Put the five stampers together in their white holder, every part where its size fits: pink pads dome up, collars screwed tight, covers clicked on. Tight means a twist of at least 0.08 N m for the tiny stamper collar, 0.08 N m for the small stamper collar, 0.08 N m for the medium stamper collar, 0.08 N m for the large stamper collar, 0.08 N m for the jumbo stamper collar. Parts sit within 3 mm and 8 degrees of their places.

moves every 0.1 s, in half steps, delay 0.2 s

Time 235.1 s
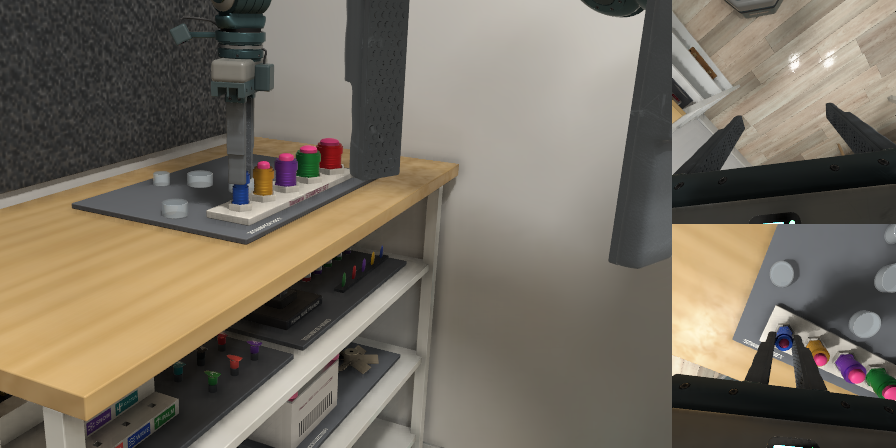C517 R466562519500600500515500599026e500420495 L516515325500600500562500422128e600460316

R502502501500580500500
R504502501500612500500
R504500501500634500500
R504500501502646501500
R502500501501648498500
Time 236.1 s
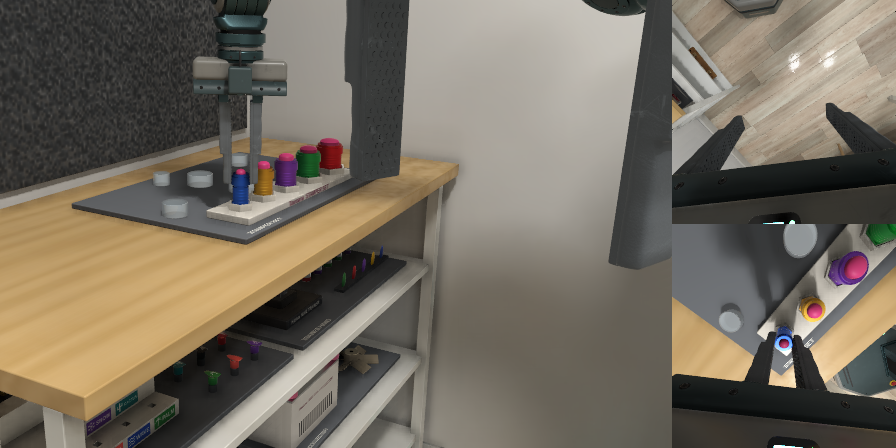C517 R466563519500600499600500500026e496430474 L516515325500600500562500422128e600460316

R504500501500652500500
R504500501500652500500
R504500501500652500500
R504500501501650498500e495550455
R504500501501650498500
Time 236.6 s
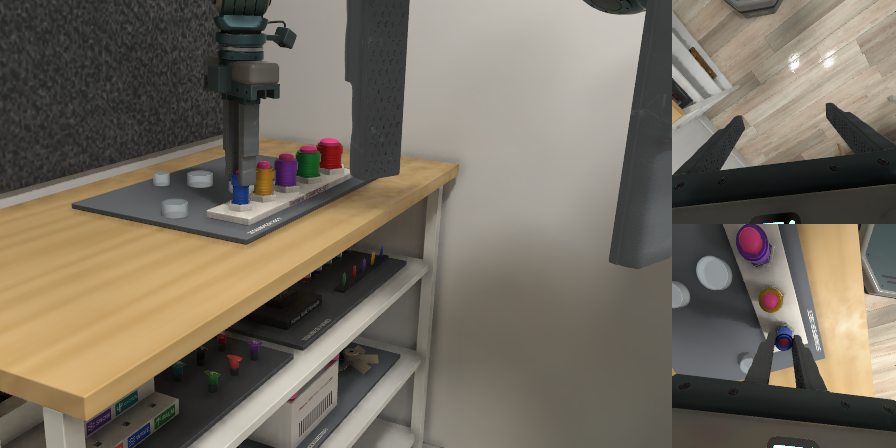C517 R466563519499600500554500416026e495439463 L516515325500600500562500422128e600460316

R504500501501650498500
R504500501500652500500e498540468
R504500499500648500500
R504500499500628500500
R504500499500602500500
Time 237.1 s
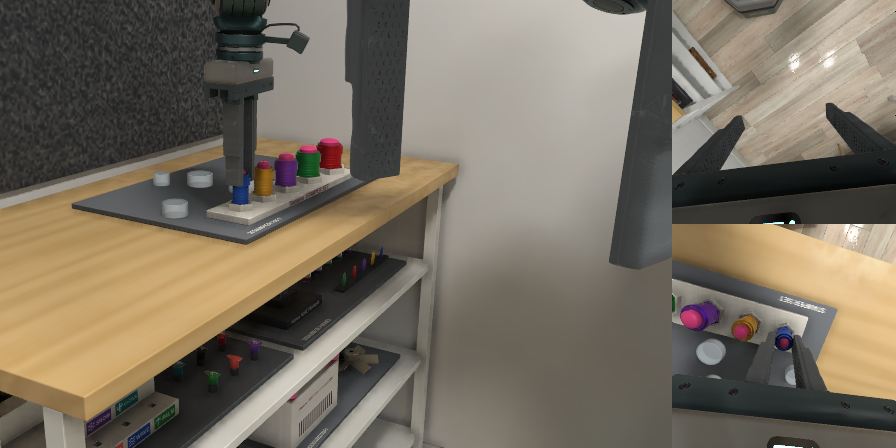C517 R466563519500600500458500409026e494447455 L516515325500600500562500422128e600460316

R504500499498566499500
hold
hold
hold
R504500499501502498500
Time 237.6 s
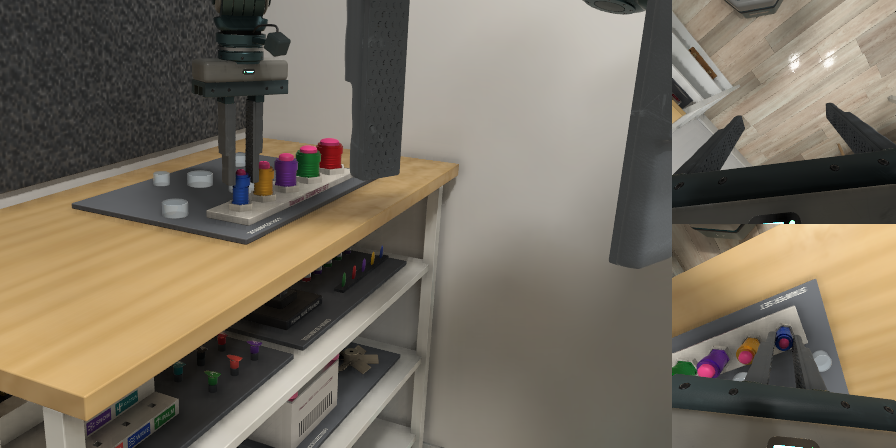C517 R466563519499600500416499446026e494451452 L516515325500600500562500422128e600460316

hold
hold
hold
R502498501500500500500
hold
hold
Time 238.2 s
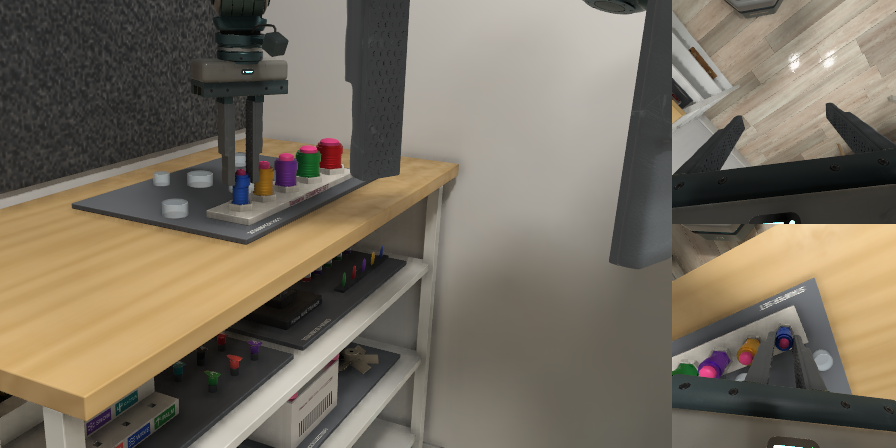C517 R466563519500600500415500447026e494452452 L516515325500600500562500422128e600460316

hold
R502498501500500500515
R502498501500500500512
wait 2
R504496499500498500500
R504498499500482500500
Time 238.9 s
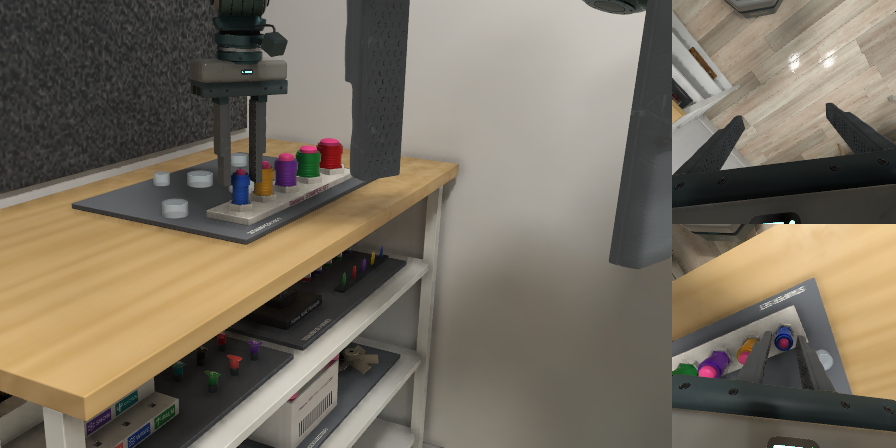C517 R466563519500600500415500448038e494452452 L516515325500600500562500422128e600460316

R504498499500462500500
R504500499500426500500
R504498501500392500500e500482515
R502498501500366500500
R502498501500354500500
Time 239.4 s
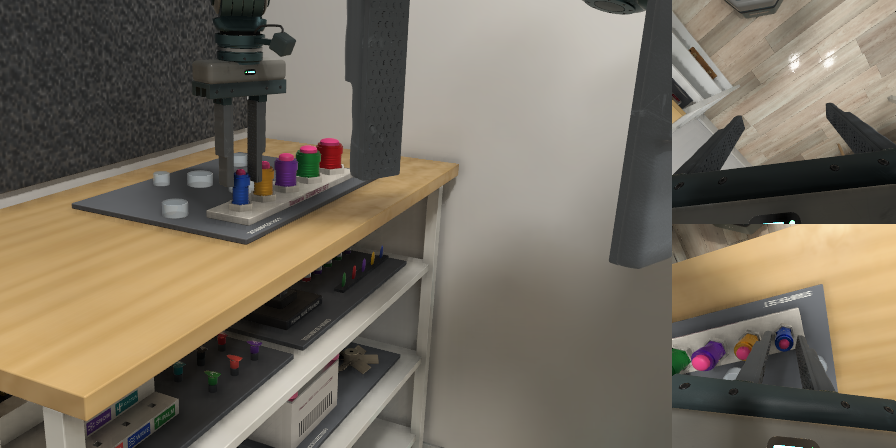C517 R466563519500600500424500434038e494451452 L516515325500600500562500422128e600460316

R502498501500348500500e502468525
R502496501500346500500
R502498499500346500500
R502496501500346500500
R502498499500346500500e503462536
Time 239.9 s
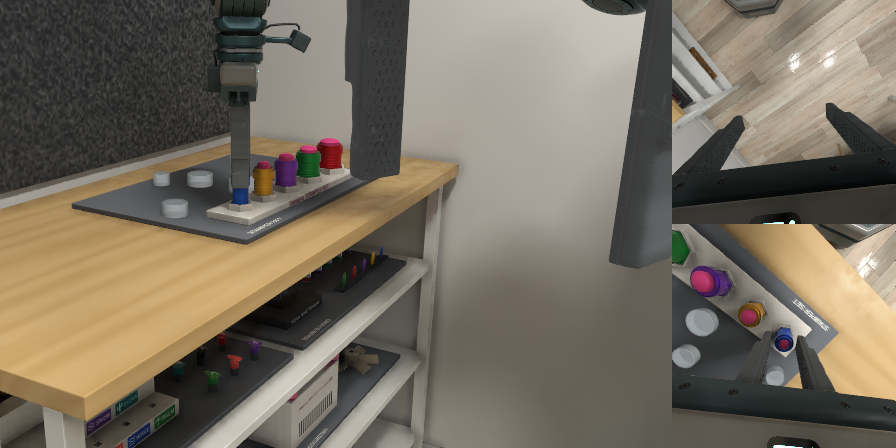C517 R466563519500600500518500402038e495445457 L516515325500600500562500422128e600460316

R502496499500346500500
R502498499500344500500
R504498501500344500500
R502498501499344502500e507456558
R502496501499346502500
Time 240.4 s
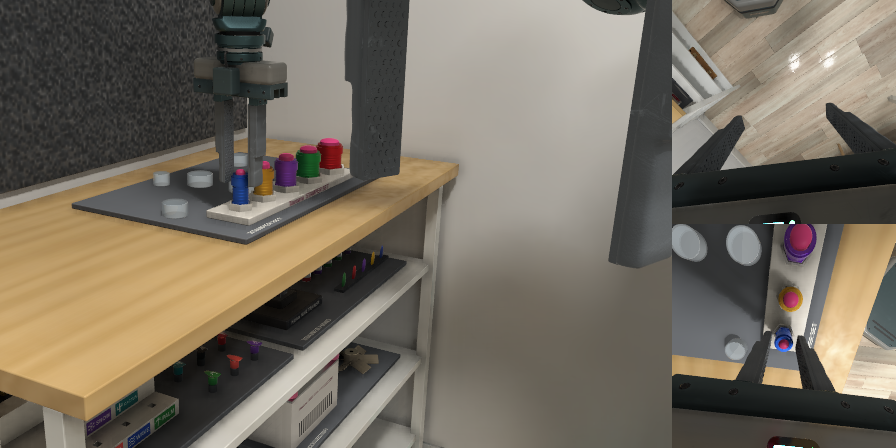C517 R466563519500600500594500465038e495437465 L516515325500600500562500422128e600460316

R502496501499346502500e510454571
R502496499500346500500
R502496499500346500500
R502498499500348500500
R502498499499364502500
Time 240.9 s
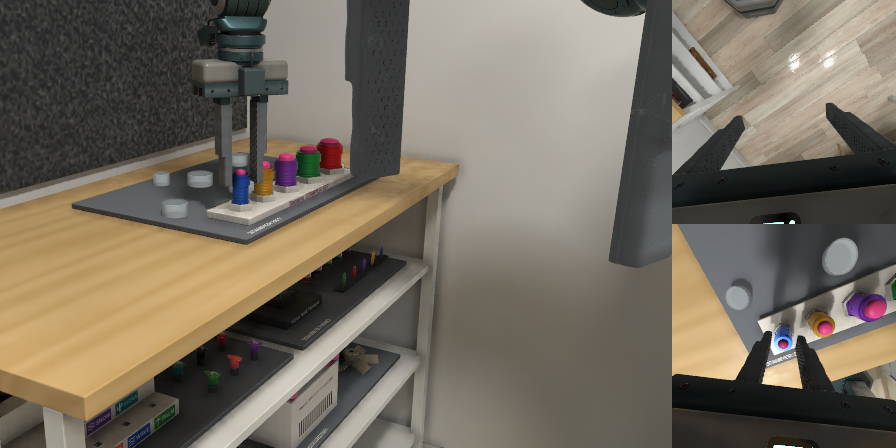C517 R467563519500600500578500562038e497428478 L516515325500600500562500422128e600460316

R502498499499388502462
R502496501499426502500
R502496501500458500500
hold
R501498498500498500500
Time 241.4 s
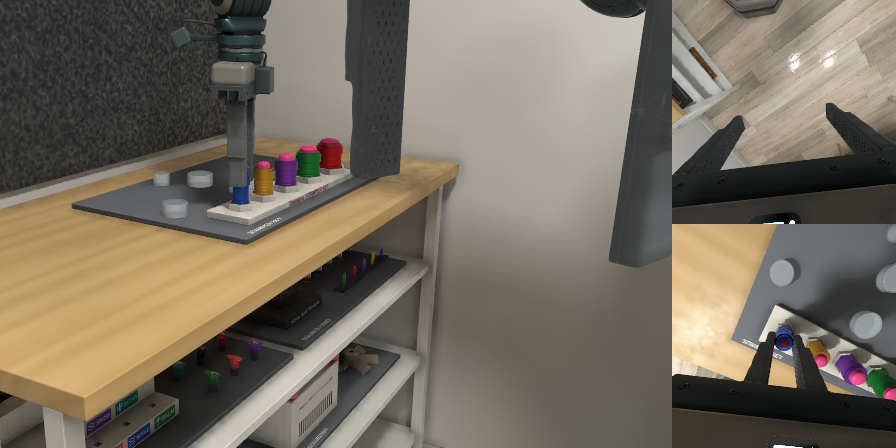C517 R467563519500600500511500599027e499422490 L516515325500600500562500422128e600460316

R502498501500538500500
R502498501500586500500e491516456
R502498501500626500500
R502496501502648501500
R502498501502656501500
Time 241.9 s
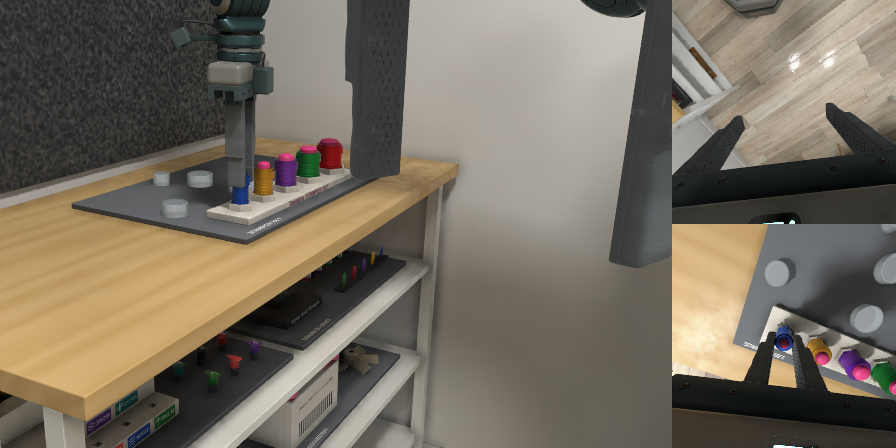C517 R467563519501600500522500598027e499423489 L516515325500600500562500422128e600460316

R502498501502660501500
R502498501502660501500
R502498501502662501500e490556414
R504498501502660499500
R504498501502662499500
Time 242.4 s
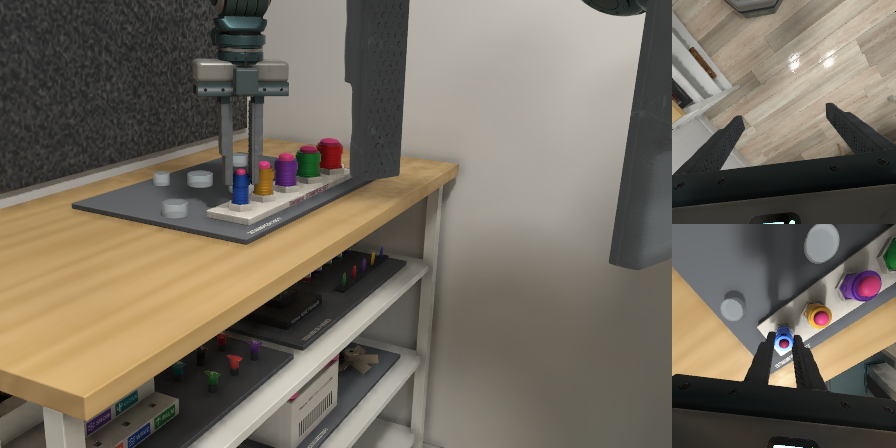C517 R466563519500600499598500522027e496430474 L516515325500600500562500422128e600460316

R504498501501660498500e492558436
R504498501501662498500
R504498501500660500500e496550451
R504498501501662498500
R504498501501662498500e498544460
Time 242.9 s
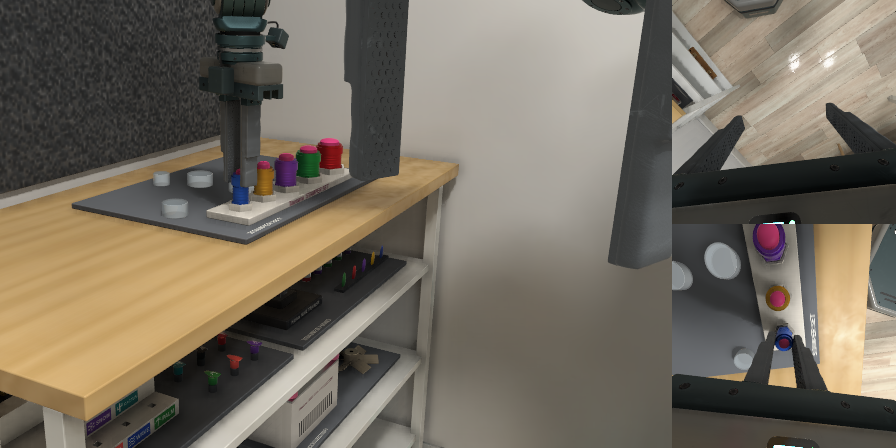C517 R466563519500600500566500425027e495440462 L516515325500600500562500422128e600460316

R504498501501662498500
R504498501501662498500
R504498499500660500500e500536471
R504498499500642500500
R504498499500616500500
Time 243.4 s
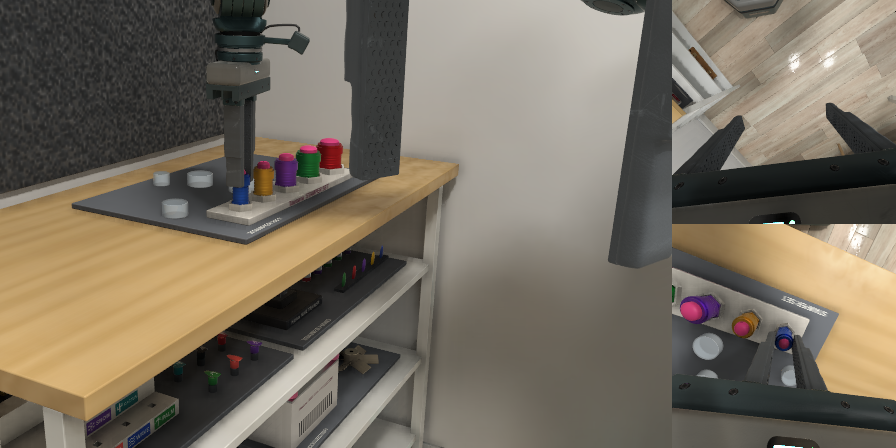C517 R466563519500600500465500406027e494448455 L516515325500600500562500422128e600460316

R504498499500578500500
R504498499498544499500
hold
hold
hold
